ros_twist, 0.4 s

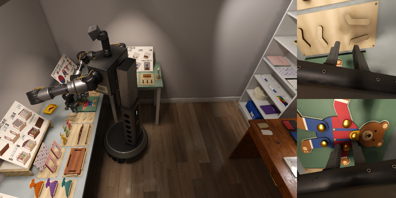R 358 97 17, 0 0 -100, 80 60 0, 26. L 321 288 68, 0 0 -100, 100 2 0, 31. Base. Camera -697 1062 1318, 25 -66 -71, -94 -35 0

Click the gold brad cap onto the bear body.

right_twist: {linear: {x: 0.000, y: -0.001, z: 0.065}, angular: {x: 0.00, y: 0.00, z: 0.00}}
right_gripper: {position: 0.026}
left_twist: {linear: {x: 0.000, y: 0.000, z: 0.000}, angular: {x: 0.00, y: 0.00, z: 0.00}}
left_gripper: {position: 0.031}
cmd_vel: {linear: {x: 0.000, y: 0.000}, angular: {z: 0.000}}
